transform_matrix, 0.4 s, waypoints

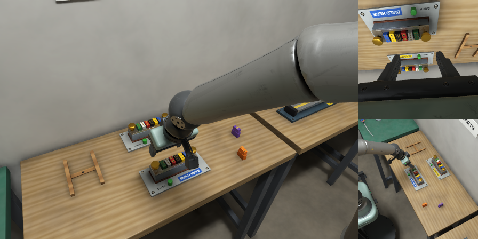R 486 102 159, 45 0 -89, 0 100 0, 70. Camera 83 303 632, 66 -40 -64, -49 -87 3
matrix: -0.894 0.002 0.449 0.486 0.001 1.000 -0.002 0.102 -0.449 -0.001 -0.894 0.159; gripper: 0.070

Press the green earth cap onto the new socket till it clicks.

done
